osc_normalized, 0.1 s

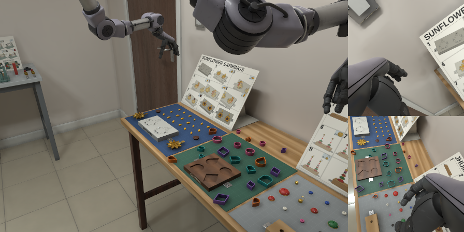R 397 -577 338, -52 -16 -84, 61 61 -50, 17, tips 15 24 124, 22 69 126, 5 44 74, -11 40 66, -27 38 60. L 591 422 264, 0 0 -100, -100 0 0, 96, tips 15 12 123, 26 -105 124, 5 -106 125, -16 -106 122, -40 -102 103. Base. Camera -257 -830 614, 51 74 -44, 81 -58 -3

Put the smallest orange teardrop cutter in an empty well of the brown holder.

[0.000, 0.000, 0.000, 0.000, 0.000, 0.000, 0.65, 0.000, 0.000, 0.000, 0.000, 0.000, 0.000, 0.000, 0.000, 0.000, 0.000, 0.000, 0.000, 0.000, 0.000, 0.000, 0.000, 0.000, 0.000, 0.000, 0.000, 0.000, -1.00, 0.000, 0.000, 0.000, 0.000, 0.000, 0.000, 0.000, 0.000, 0.000, 0.000, 0.000, 0.000, 0.000, 0.000, 0.000, 0.069, 0.130, 0.079]
